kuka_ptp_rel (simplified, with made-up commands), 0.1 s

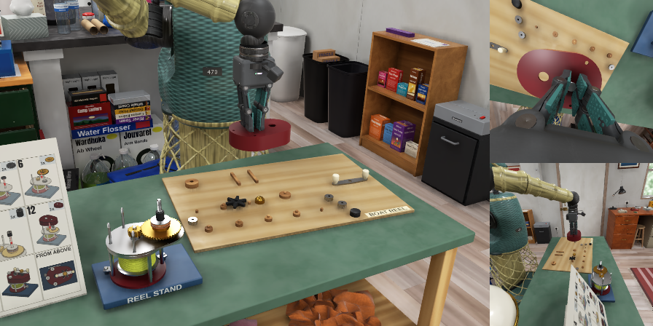R joints 122 16 66 100 -61 -72 53, 673 105 233, -1 0 -100, 35 -94 0, 14. Torso joints 551. Camera 1755 49 631, -91 3 -42, 3 100 2

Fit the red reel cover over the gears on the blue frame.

PTP_REL {A1 -0.26, A2 0.99, A3 -0.19, A4 -1.56, A5 -0.13, A6 -0.93, A7 -2.47}
GRIP(0.0)
